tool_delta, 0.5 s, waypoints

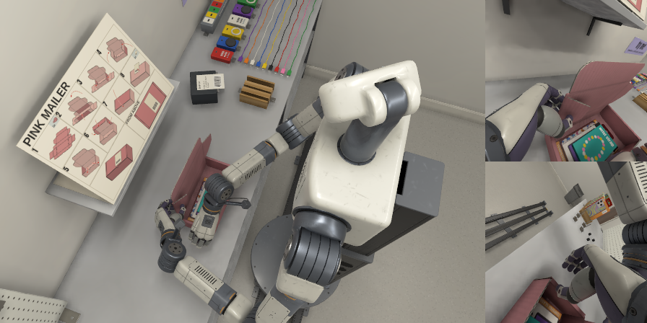R -117 1281 312, -26 97 3, -20 -3 -98, 36, tips 14 21 124, 21 72 125, 4 73 125, -13 73 122, -27 75 109. L -201 1223 398, 40 62 68, 86 -1 -51, 12, tips 15 -38 121, 21 -63 123, 4 -68 124, -13 -68 122, -28 -71 109. Base. Camera 2122, 1 91 42, 100 -1 0

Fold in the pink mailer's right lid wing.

R505497512499502500501t511499501i500501500m500500500r500501500l500500500 L504492507503501497488t503483494i500511497m500505499r500503500l500503500 B500501500
